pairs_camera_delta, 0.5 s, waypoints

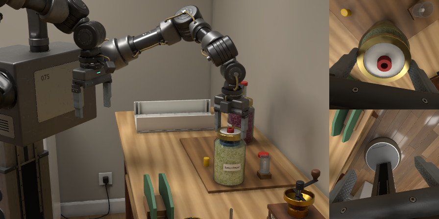R -202 -4 1399, 0 95 30, -55 25 -80, 110. L 222 75 1658, 0 95 30, 76 19 -63, 91. Base. Camera 764, 0 -95 -30

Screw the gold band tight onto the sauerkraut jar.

R: position x=+0 y=+0 z=+0 | L: position x=-1 y=+2 z=+1 rotation rx=+0.2 ry=+64.5 rz=+20.3 grip=-10 | base forward=+0 left=+0 turn_left=+0.0
